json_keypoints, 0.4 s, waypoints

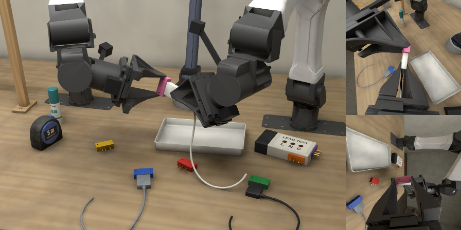R 273 -3 174, -37 86 -36, -21 30 93, 39. L 292 43 166, -20 -76 -61, -84 45 -29, 10. Camera 1087 266 554, -85 -25 -47, -27 96 -2
{"right": {"points": [316.8, -106.2, 216.8, 279.0, -12.0, 146.2, 266.9, 5.8, 201.3]}, "left": {"points": [315.5, 134.9, 239.6, 278.9, 50.0, 161.6, 304.2, 36.4, 170.4]}}

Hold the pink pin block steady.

{"right": {"points": [316.7, -106.1, 217.1, 278.2, -11.4, 148.6, 267.5, 5.3, 199.4]}, "left": {"points": [316.4, 133.6, 239.8, 268.8, 54.6, 158.1, 316.0, 29.3, 174.2]}}
